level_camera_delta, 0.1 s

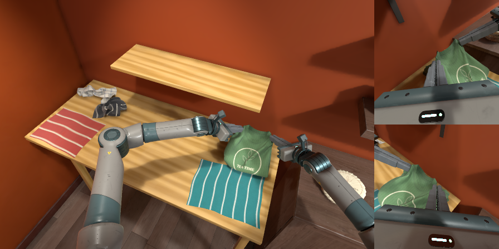R 414 823 669, -25 47 85, 96 0 28, 4. L 265 823 727, 80 48 38, 43 -1 -90, 3. Base. Camera 983, 1 74 67, 100 -2 0

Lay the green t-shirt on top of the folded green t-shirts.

R517531536496510499496 L517531534498490504497
